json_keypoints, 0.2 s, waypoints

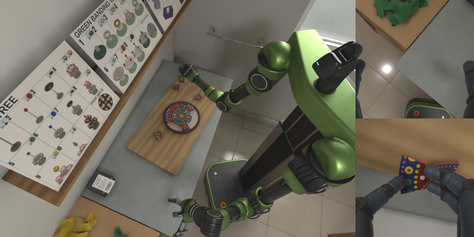R 372 -733 91, 14 -23 -96, 32 93 -18, 26, tips 0 -21 145, 12 20 146, -12 23 147. L 575 259 316, 57 4 -82, 7 -100 0, 126, tips 0 75 145, 12 -74 147, -12 -74 147. Base. Camera 579 374 1357, -8 -51 -86, -99 15 0
{"right": {"points": [355.2, -705.3, 205.9, 365.0, -754.8, 94.7, 379.6, -712.1, 86.4], "thumb": [0.0, -21.5, 144.6], "index": [11.5, 20.3, 146.2], "middle": [-11.5, 22.7, 146.6]}, "left": {"points": [507.2, 253.7, 414.2, 580.8, 186.0, 315.5, 570.0, 331.7, 315.7], "thumb": [0.0, 75.2, 145.4], "index": [11.5, -74.1, 146.5], "middle": [-11.5, -74.1, 146.5]}, "base": [0.0, 0.0, 0.000]}

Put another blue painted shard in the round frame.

{"right": {"points": [357.2, -664.9, 207.0, 374.2, -717.6, 99.3, 392.4, -692.9, 94.6], "thumb": [0.0, -15.3, 142.6], "index": [11.5, 14.7, 144.3], "middle": [-11.5, 17.0, 145.2]}, "left": {"points": [507.3, 253.6, 414.3, 580.8, 185.7, 315.6, 570.1, 331.5, 315.6]}, "base": [0.0, -0.1, 0.000]}
